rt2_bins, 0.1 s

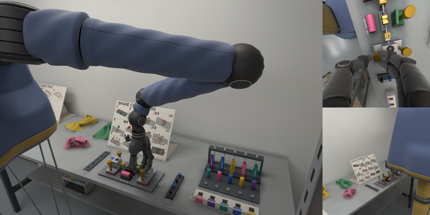R 404 -345 901, 0 0 -100, 96 -27 0, 15, tips 0 -20 177, 15 17 178, -15 19 178. Base. Camera -276 -783 1543, 83 40 -38, 42 -91 -3

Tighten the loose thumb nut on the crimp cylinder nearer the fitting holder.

0 128 128 128 128 128 152 221 128 126 128 128 130 128 128 130 128 128 128 128
